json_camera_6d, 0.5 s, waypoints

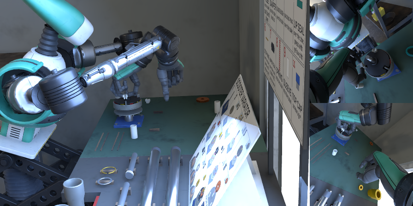R 37 -26 1482, 8 95 31, 8 -32 94, 8, tips 15 30 124, 15 63 126, 7 44 74, -10 40 66, -22 39 60. L -104 -16 1686, 4 97 26, 100 -3 -5, 6, tips 18 -32 106, 18 -61 108, 6 -45 63, -10 -42 56, -22 -41 51. Base. Camera 626, -7 -94 -32
{"right": {"position": [0.037, -0.026, 1.482], "rotation": [-0.994, 0.046, 0.101, 0.081, -0.320, 0.944], "gripper": 0.008, "thumb": [0.015, 0.030, 0.124], "index": [0.015, 0.063, 0.126], "middle": [0.007, 0.044, 0.074], "ring": [-0.010, 0.040, 0.066], "little": [-0.022, 0.039, 0.060]}, "left": {"position": [-0.104, -0.016, 1.686], "rotation": [0.041, -0.259, 0.965, 0.998, -0.032, -0.052], "gripper": 0.006, "thumb": [0.018, -0.032, 0.106], "index": [0.018, -0.061, 0.108], "middle": [0.006, -0.045, 0.063], "ring": [-0.010, -0.042, 0.056], "little": [-0.022, -0.041, 0.051]}, "base": [0.000, 0.000, 0.000]}

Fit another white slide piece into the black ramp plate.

{"right": {"position": [0.037, -0.026, 1.482], "rotation": [-0.994, 0.046, 0.101, 0.081, -0.320, 0.944], "gripper": 0.008, "thumb": [0.016, 0.030, 0.124], "index": [0.015, 0.063, 0.126], "middle": [0.006, 0.044, 0.074], "ring": [-0.010, 0.040, 0.066], "little": [-0.021, 0.039, 0.060]}, "left": {"position": [-0.103, -0.006, 1.689], "rotation": [0.044, -0.218, 0.975, 0.998, -0.022, -0.050], "gripper": 0.000, "thumb": [0.018, -0.037, 0.104], "index": [0.019, -0.054, 0.105], "middle": [0.006, -0.045, 0.063], "ring": [-0.010, -0.042, 0.056], "little": [-0.021, -0.041, 0.051]}, "base": [0.000, 0.000, 0.000]}
